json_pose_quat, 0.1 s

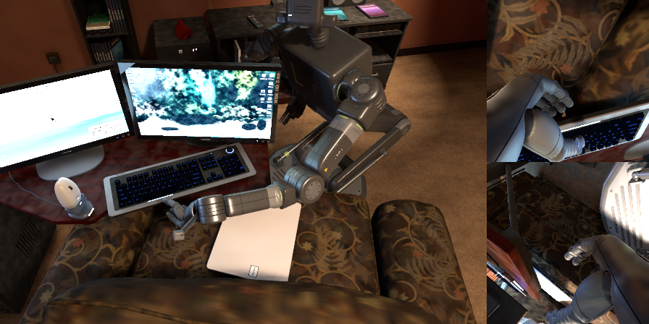R 109 -139 604, 83 50 24, 30 -5 -95, 78, tips 15 0 124, 23 93 125, 6 94 125, -10 40 66, -22 39 60. L 752 95 659, 32 -94 -15, 6 -14 99, 44, tips 15 -17 124, 21 -76 125, 4 -76 125, -12 -77 122, -27 -79 109. Camera 894 733 1515, -37 -58 -73, -84 54 1
{"right": {"position": [0.109, -0.139, 0.604], "rotation": [0.644, -0.565, 0.249, -0.451], "gripper": 0.078, "thumb": [0.015, 0.000, 0.124], "index": [0.023, 0.093, 0.125], "middle": [0.006, 0.094, 0.125], "ring": [-0.010, 0.040, 0.066], "little": [-0.022, 0.039, 0.060]}, "left": {"position": [0.752, 0.095, 0.659], "rotation": [0.645, 0.747, 0.126, 0.103], "gripper": 0.044, "thumb": [0.015, -0.017, 0.124], "index": [0.021, -0.076, 0.125], "middle": [0.004, -0.076, 0.125], "ring": [-0.012, -0.077, 0.122], "little": [-0.027, -0.079, 0.109]}}

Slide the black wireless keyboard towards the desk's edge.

{"right": {"position": [0.108, -0.139, 0.604], "rotation": [0.645, -0.563, 0.249, -0.452], "gripper": 0.079, "little": [-0.021, 0.039, 0.059]}, "left": {"position": [0.752, 0.095, 0.645], "rotation": [0.646, 0.746, 0.125, 0.103]}}
